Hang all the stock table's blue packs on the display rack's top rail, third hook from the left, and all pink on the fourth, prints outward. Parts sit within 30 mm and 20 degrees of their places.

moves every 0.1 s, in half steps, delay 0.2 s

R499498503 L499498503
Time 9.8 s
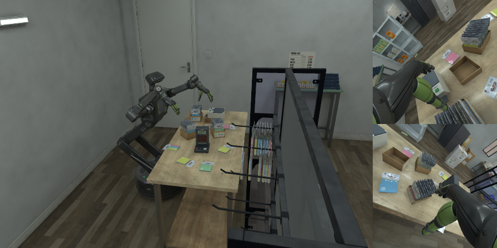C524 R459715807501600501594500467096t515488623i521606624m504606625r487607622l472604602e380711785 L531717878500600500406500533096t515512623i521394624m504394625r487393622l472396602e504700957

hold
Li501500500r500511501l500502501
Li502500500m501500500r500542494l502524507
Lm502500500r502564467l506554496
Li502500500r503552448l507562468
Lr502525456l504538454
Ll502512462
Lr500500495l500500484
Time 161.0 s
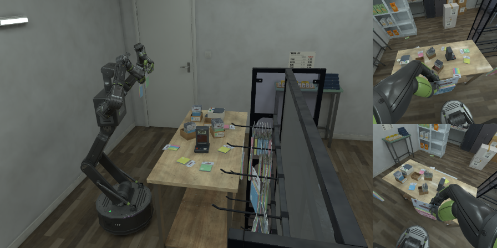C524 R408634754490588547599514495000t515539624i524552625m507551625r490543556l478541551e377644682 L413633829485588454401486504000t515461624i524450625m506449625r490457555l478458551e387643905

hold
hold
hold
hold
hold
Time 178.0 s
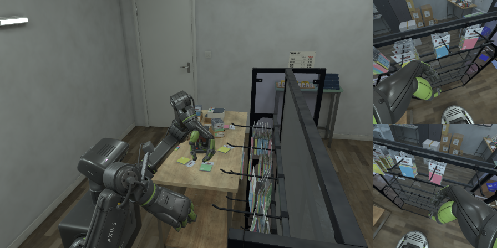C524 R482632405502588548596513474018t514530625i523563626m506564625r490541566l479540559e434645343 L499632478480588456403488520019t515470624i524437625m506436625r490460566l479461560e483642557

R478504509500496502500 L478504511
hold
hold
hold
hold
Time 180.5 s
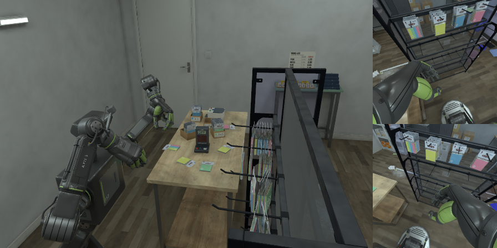C524 R441633485499587549596514477018t514530625i523563626m506564625r490541566l479539560e397644420 L458633559477588457404486523019t515470624i524437625m506436625r490460566l479461560e447644638

B456558500
B457557500
B457555500
B459553499
B460552499
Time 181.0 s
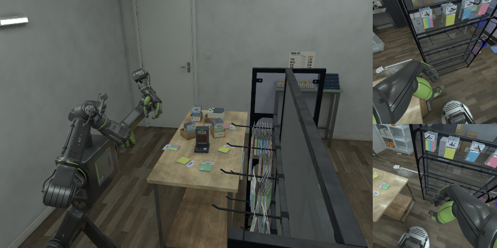C524 R425633522499587549596514477018t514530625i523563626m506564625r490541566l479539560e381645456 L443633595477587457404486523019t515470624i524437625m506436625r490460566l479461560e431644673

B463549500
B465546500
B468543500
B470539500
B473535500
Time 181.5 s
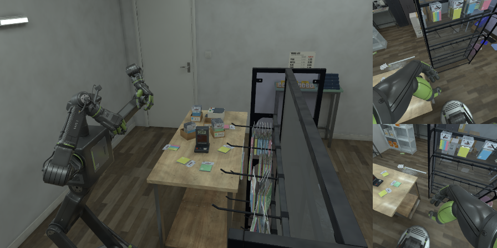C524 R411633552499587549596514477018t514530625i523563626m506564625r490541566l479539560e367645486 L429633625477587457404486523019t515470624i524437625m506436625r490460566l479461560e418644704

B477531499
B481526499
B483522500
B487517500
L499498496 B491512500
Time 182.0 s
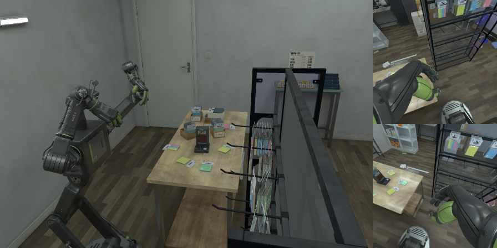C524 R403633570499587549596514477018t514530625i523563626m506564625r490541566l479539560e359645504 L421633643477587457404486523019t515470624i524437625m506436625r490460566l479461560e410643722

B495506500
B498503500
R501500494 B499504501
B499509502
B497515502
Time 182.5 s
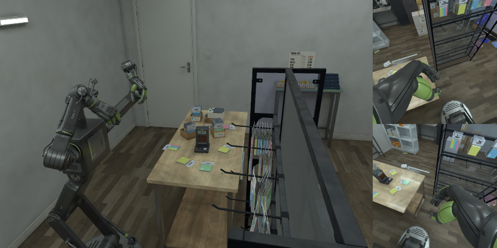C524 R402633573499587549596514477018t514530625i523563626m506564625r490541566l479539560e357645509 L419633647477588458404486523019t515470624i524437625m506436625r490460566l479461560e408643726

B496521503
B495527504
B494532505
B493536505
B492541506
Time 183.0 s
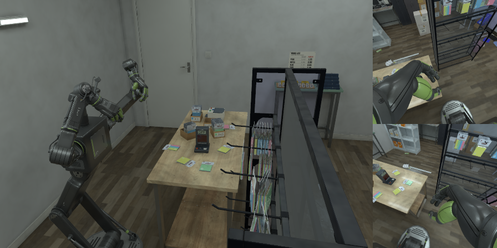C524 R403633587498587549597514478018t514530625i523563626m506564625r490541566l479539560e360644522 L419633661478588457403486522019t515470624i524437625m506436625r490460566l479461560e407644740

B492545507
B491549508
B490553508
B489556508
B488559509
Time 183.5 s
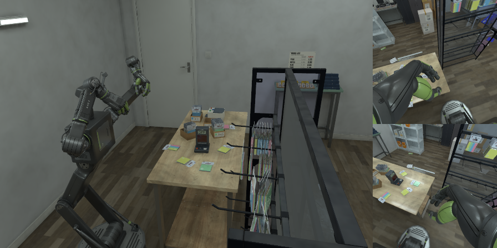C524 R405633614497587549597514481018t514530625i523563626m506564625r490541566l479539560e364644548 L420633688479588457403486519019t515470624i524437625m506436625r490460566l479461560e405644767

B488561509
B488563509
B488564509
B487564510
B487565510
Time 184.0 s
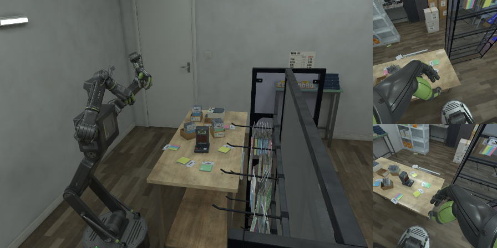C524 R407633651495587549598514484018t514530625i523563626m506564625r490541566l479539560e367644582 L419633725480588456402486516019t515470624i524437625m506436625r490460566l479461560e402643803

B488565510
B488565510
B487564510
B488562509
B489560509
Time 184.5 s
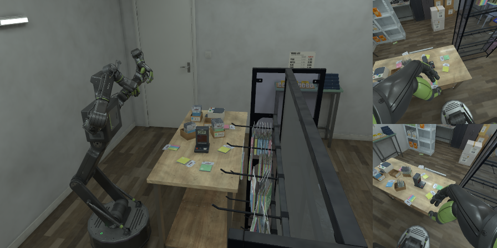C524 R407633690493587548598514488018t514530625i523563626m506564625r490541566l479539560e370644620 L416633765482587455402486512019t515470624i524437625m506436625r490460566l479461560e396644841

B489558508
B489554508
B490551508
B491547507
B492543506
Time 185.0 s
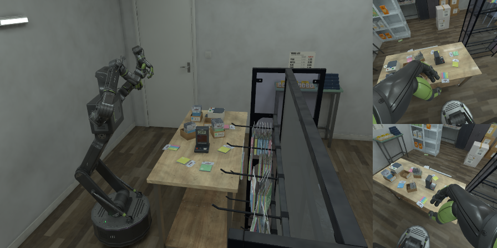C524 R406633724492587548599514491018t514530625i523563626m506564625r490541566l479539560e372644652 L413633799483587454401486509019t515470624i524437625m506436625r490460566l479461560e391644875

B493539506
B494533505
B494529504
B495524504
B497518503
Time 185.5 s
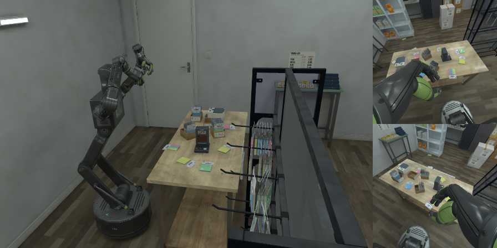C524 R405633745491587548599514493018t514530625i523563626m506564625r490541566l479539560e372645673 L411633821484587454401486507019t515470624i524437625m506436625r490460566l479461560e386643896

B498512502
B499507501
hold
hold
hold
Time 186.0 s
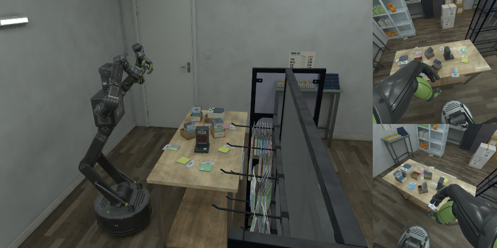C524 R405633752491587548599514494018t514530625i523563626m506564625r490541566l479539560e372645679 L409633827485587454401486506019t515470624i524437625m506436625r490460566l479461560e385643902

hold
hold
hold
hold
hold
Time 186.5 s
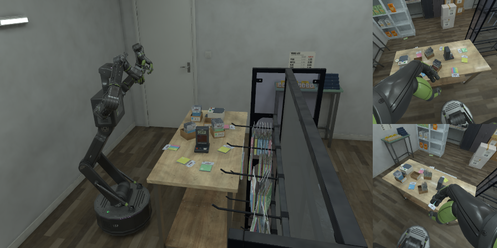C524 R405633751491587548599514494018t514530625i523563626m506564625r490541566l479539560e372644679 L409633827485588454401486506019t515470624i524437625m506436625r490460566l479461560e385644902

hold
R514504505500504502500 L516502501498494500500
R533510514500510504500 L540508506494486502500
R554518525500518506500 L567514510492476504500
R570524532500522508500 L585518513490468505500
R582532537501526510500 L599526516488464505500
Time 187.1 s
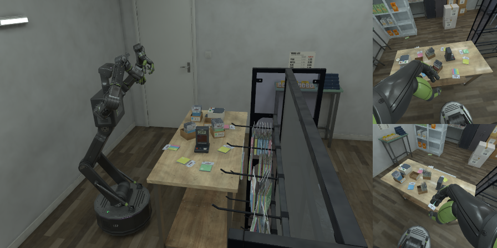C524 R410635753491587549598516489018t514530625i523563626m506564625r490541566l479539560e375644682 L415634827487586451401485500019t515470624i524437625m506436625r490460566l479461560e386645903

R587540539500528508500 L604534522490462503500
R587546541498528506500 L604542528492460502500e510518503
R583550539498528506500 L600544530492460502500
R579554541498530504500 L596548534494458502500
R577560541498530504500e537502548 L594554536496460502500
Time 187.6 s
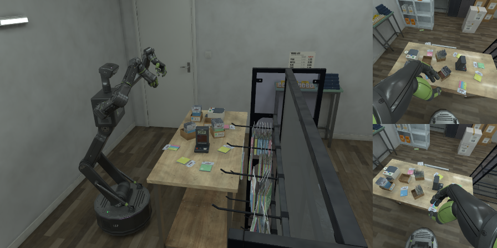C524 R433646763496587550591524465018t514530625i523563626m506564625r490541566l479539560e387643693 L444643832501581441408479468019t515470624i524437625m506436625r490460566l479461560e390650902

R573564544496528502500 L589560541498460500500
R569568542494526498500 L585566545500460500500
R563570544494526496500 L577568547502462500500
R559574546496526496500 L573570550504464500500e512520497
R555576547496526494500 L567574552506464498500e514518495
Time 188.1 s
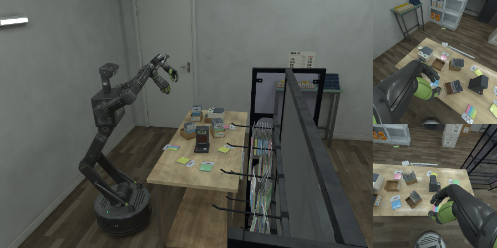C524 R454663775507589546578524442018t514530625i523563626m506564625r490541566l479539560e398645707 L471660844521580443426476438019t515470624i524437625m506436625r490460566l479461560e395657901

R551578547494524494500 L563576554508464498500
R545580551493522490500 L557578555508466498500
R540582556493522488500e531528576 L552582557510466497500
R532582558493520486500e525528577 L544584559514468495500
R524584561495518482500e523534581 L538586564516468495500
